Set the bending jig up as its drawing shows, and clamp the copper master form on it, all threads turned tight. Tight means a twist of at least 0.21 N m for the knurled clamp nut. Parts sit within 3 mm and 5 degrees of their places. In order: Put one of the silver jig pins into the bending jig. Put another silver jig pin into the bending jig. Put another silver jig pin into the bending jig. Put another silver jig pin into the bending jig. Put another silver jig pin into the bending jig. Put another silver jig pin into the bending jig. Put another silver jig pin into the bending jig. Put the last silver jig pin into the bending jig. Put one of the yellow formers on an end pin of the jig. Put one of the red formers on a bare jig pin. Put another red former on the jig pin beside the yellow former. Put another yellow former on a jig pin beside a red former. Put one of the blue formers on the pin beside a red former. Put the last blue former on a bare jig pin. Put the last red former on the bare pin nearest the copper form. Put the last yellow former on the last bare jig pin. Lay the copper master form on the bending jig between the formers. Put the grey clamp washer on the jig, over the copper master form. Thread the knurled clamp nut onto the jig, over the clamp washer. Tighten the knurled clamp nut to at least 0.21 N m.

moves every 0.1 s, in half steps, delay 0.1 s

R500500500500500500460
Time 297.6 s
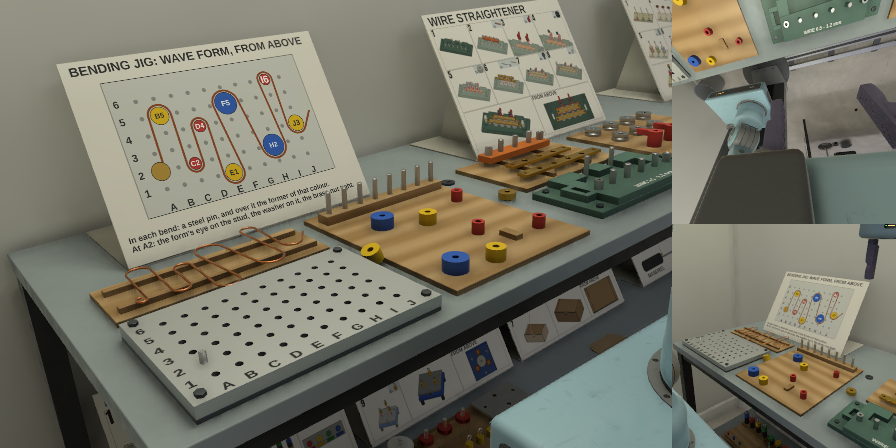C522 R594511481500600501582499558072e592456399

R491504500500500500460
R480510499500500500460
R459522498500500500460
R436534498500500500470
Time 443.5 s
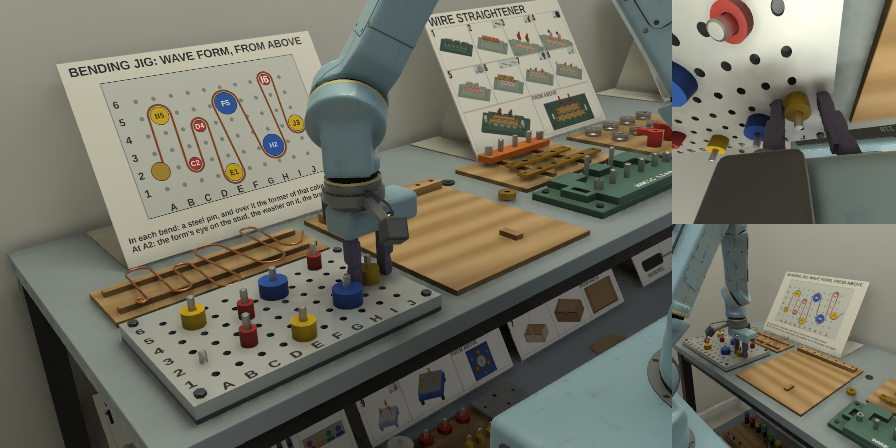C522 R499587421500600500580500560033e548471416

R498480499
R498464499
R493454501500500500478
R470452512500498500500
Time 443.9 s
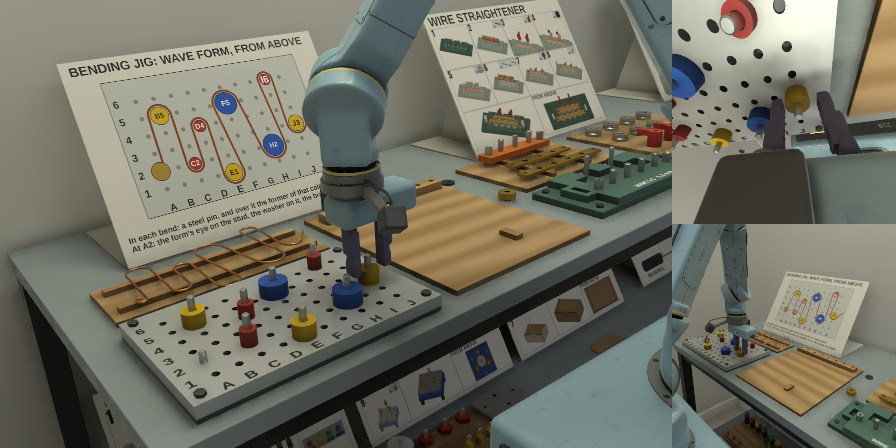C522 R499583421500600500580500560033e551469415

R440462527500496500500
R417480538500494500500
R408494544500494500500e449544542
R404502547500494500500
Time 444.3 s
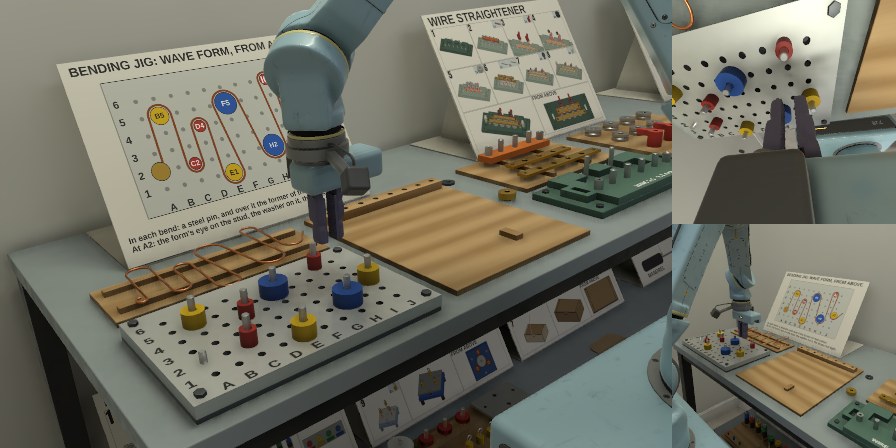C522 R488575426500600500578500562011e549470416

R402502546500494500500
R400502545500492500500
R405506545500494500500
R417518540502494501500
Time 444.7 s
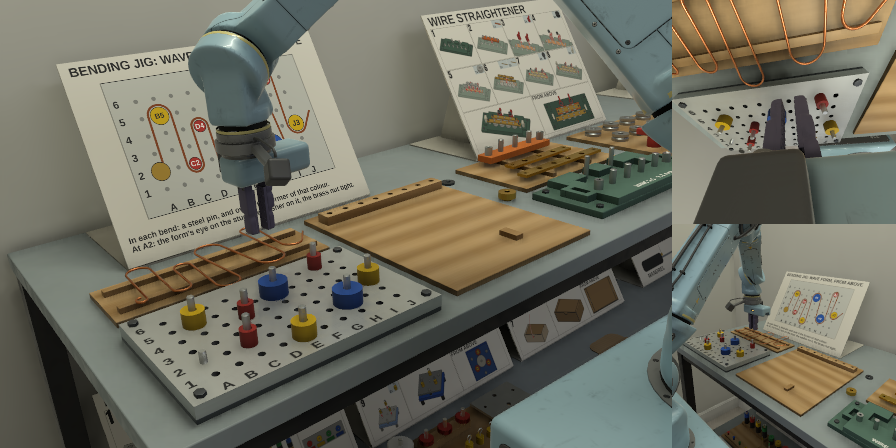C522 R467575436500600500575500566011e536482424

R432532530
R460536518
R485528508499498502500
R496516503
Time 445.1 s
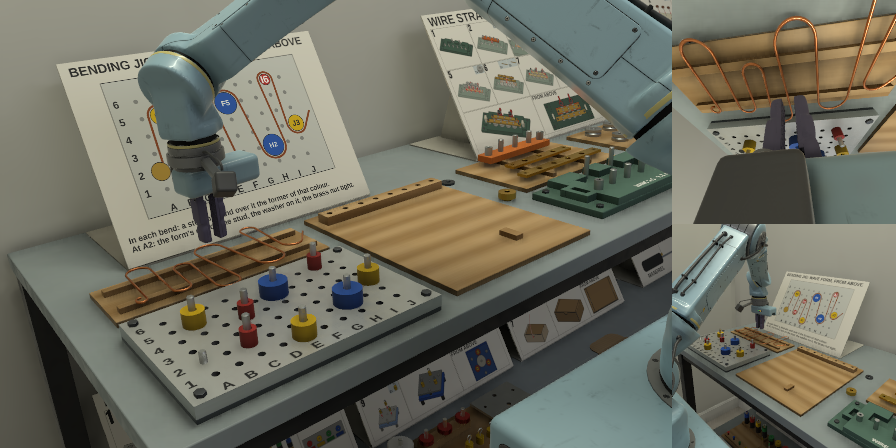C522 R452580443501600500573500568011e524494428

hold
hold
hold
hold
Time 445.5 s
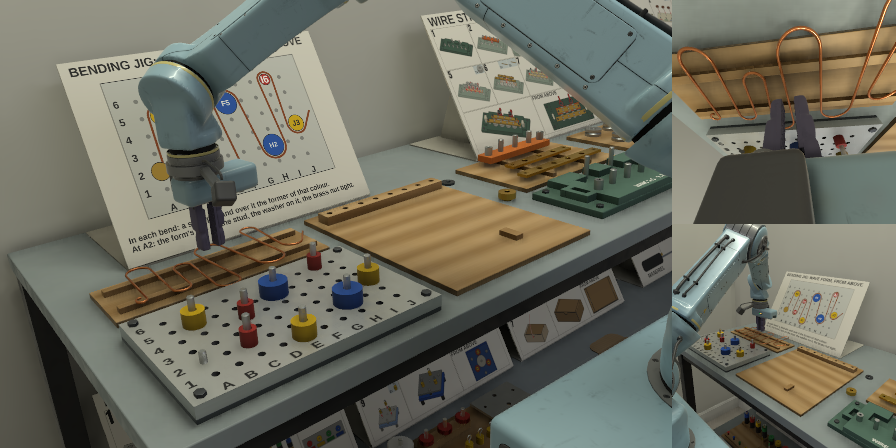C522 R452582443500600500573500569011e524496429

R499518497
R499534497500502500500
R500534500
R504520502
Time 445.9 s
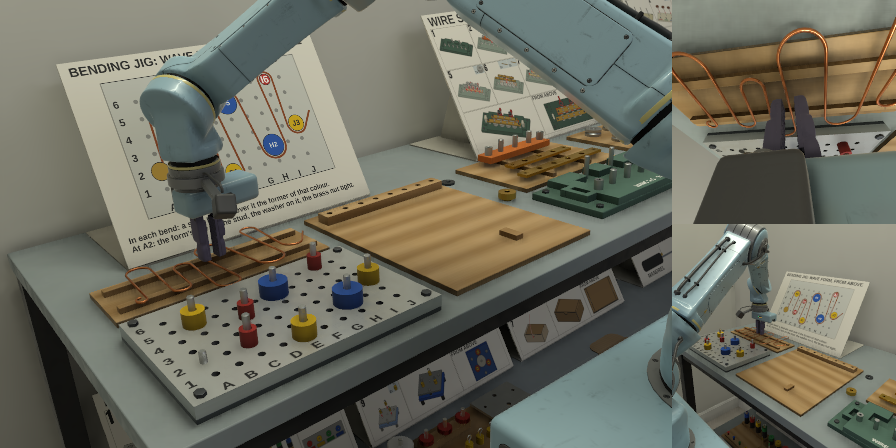C522 R452587443500600500573500568011e523497429

R504510502
hold
hold
R500498500500500500489
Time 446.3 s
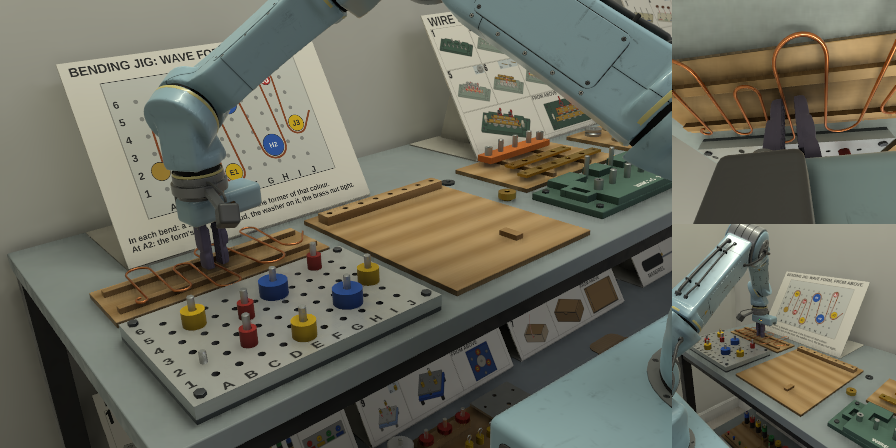C522 R452589443500600500574500568011e522498430

hold
hold
hold
hold
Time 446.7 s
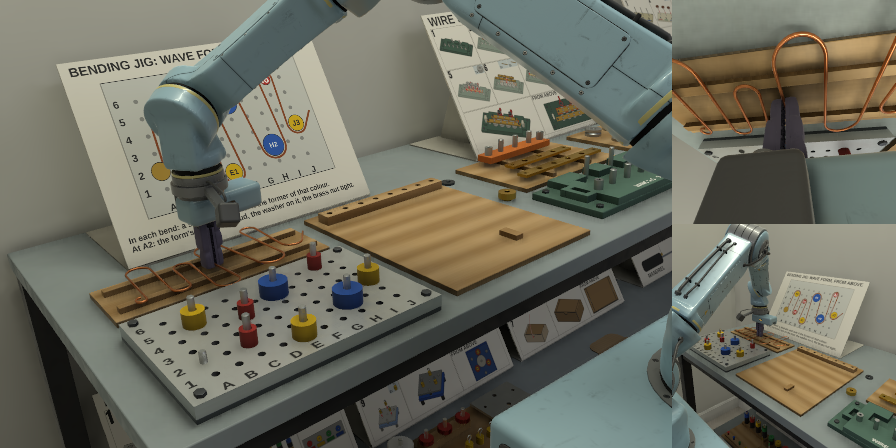C522 R452589443500600500574500568002e522498430

hold
R500494500
R500486500
R500474500
R500464500
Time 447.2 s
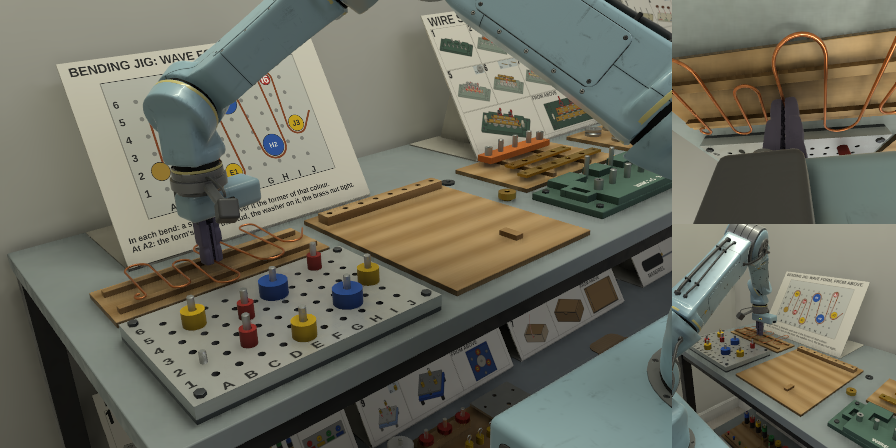C522 R452587443500600500573500568002e523497429

R503452493e516478494
R510450483
R526466464
R541486442
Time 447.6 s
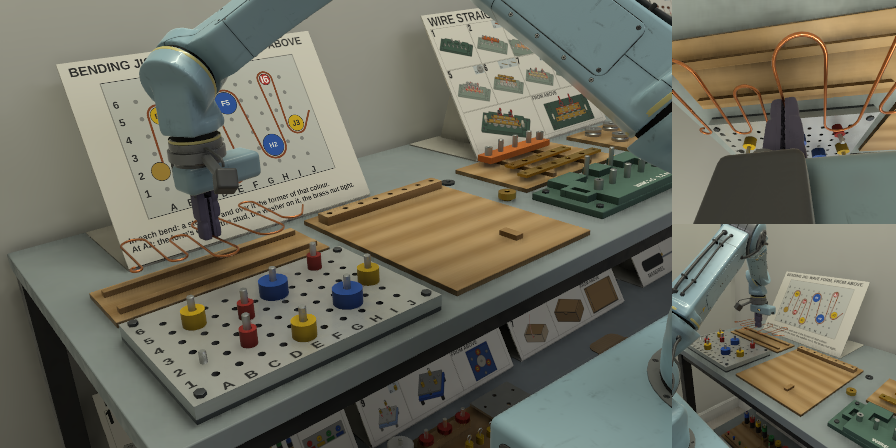C522 R454577440500600500574500568002e526493428

R550498433
R548500432
R548500432
R548498432
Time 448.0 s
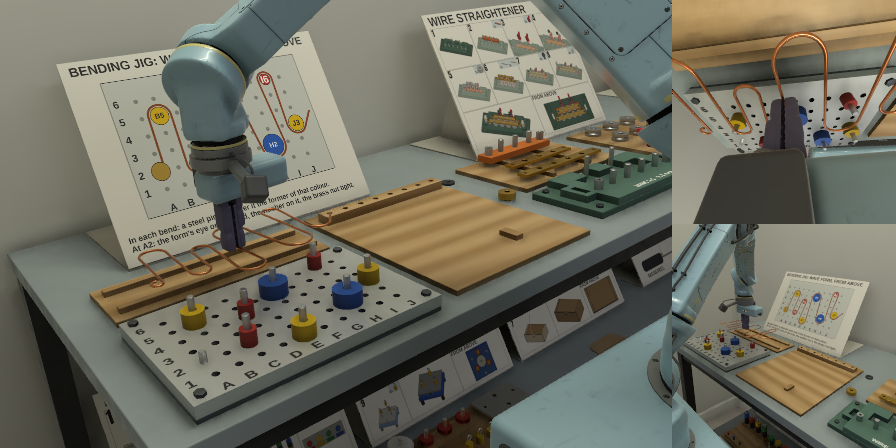C522 R463577428499600500573500568002e532483421

R548498432
R543500439
R536500448e517480479
R529500458e513484486
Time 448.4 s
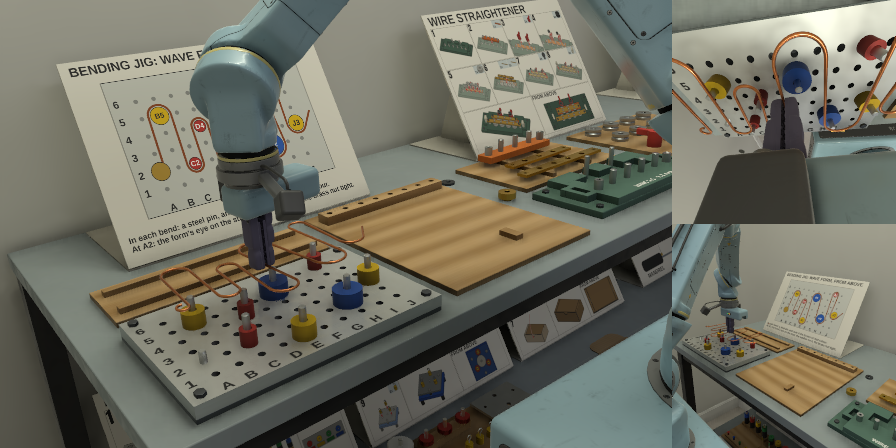C522 R474577412500600500573500568002e537475414

R518502476
R508506488
R502506496
R501502498
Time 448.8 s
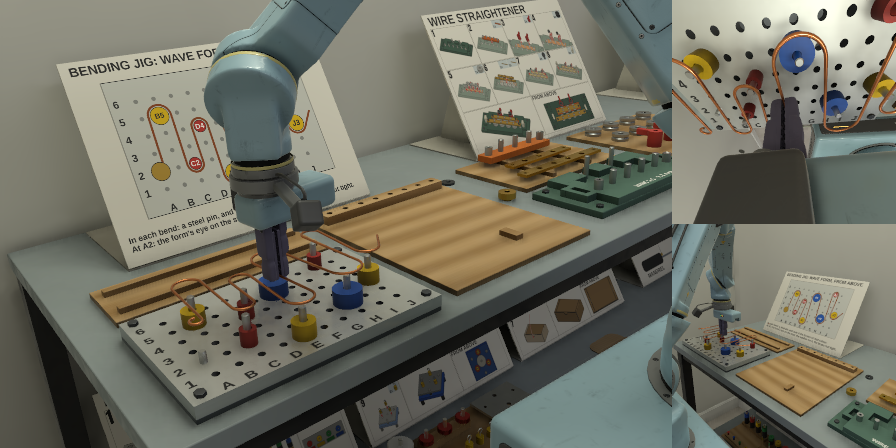C522 R477578407500600500573500568002e539473412

hold
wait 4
R501504498
R503510499501498498500
R503522499
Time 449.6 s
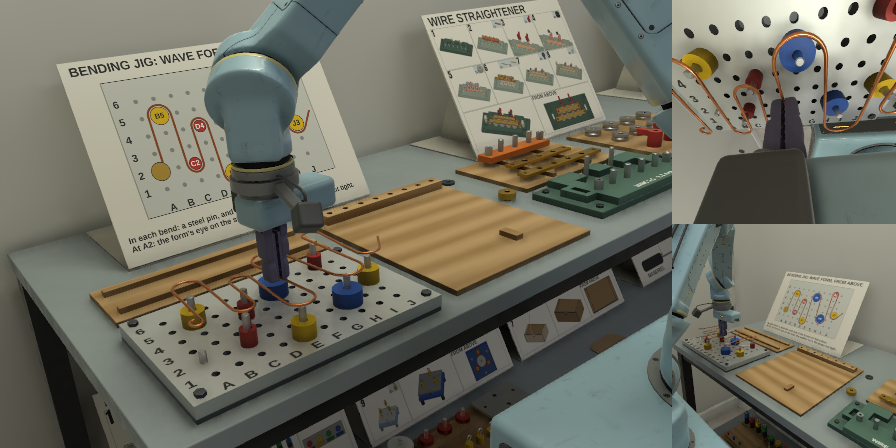C522 R477578407500600500573500568002e539473412

R501528498
R500526500
R500518500
R500516500
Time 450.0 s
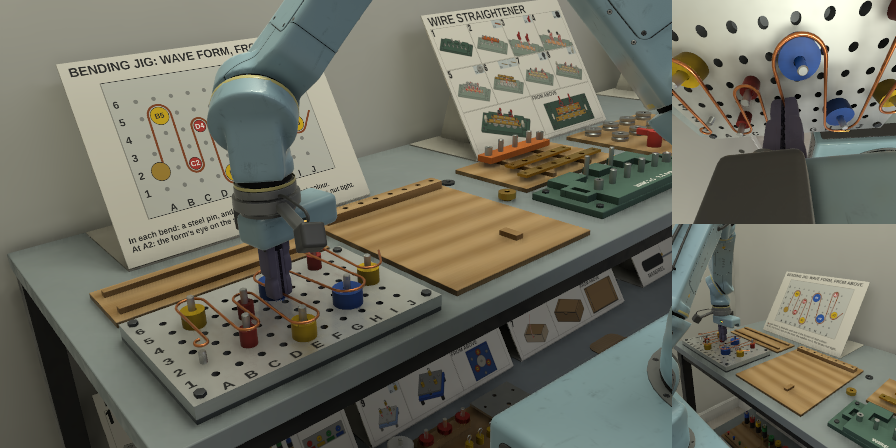C522 R478583407501600500573500569002e536476413

R500514500
R500514500
R500512500
R500508500
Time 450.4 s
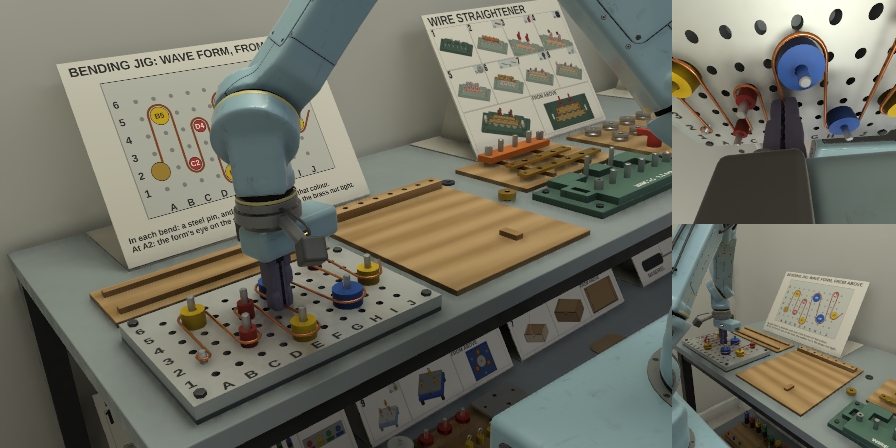C522 R478586407501600500573500569002e534477413

R500504500
hold
hold
hold
R500500500500500500510
